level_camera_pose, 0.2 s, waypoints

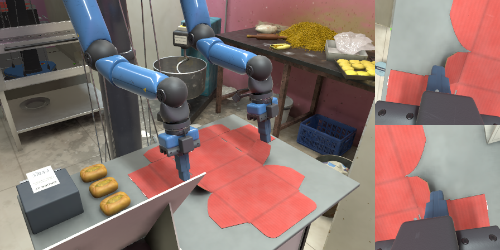R -8 515 624, 13 97 -23, -85 -1 -53, 0. L 248 516 810, 17 97 -18, -76 1 -65, 0. Base. Camera 604, 0 50 87, 100 0 0
R498629406513597477415499447000 L562629452517597482424501435000 B500500500

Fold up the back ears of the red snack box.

R503627409514597481418501442000 L557627449513597481420500440000
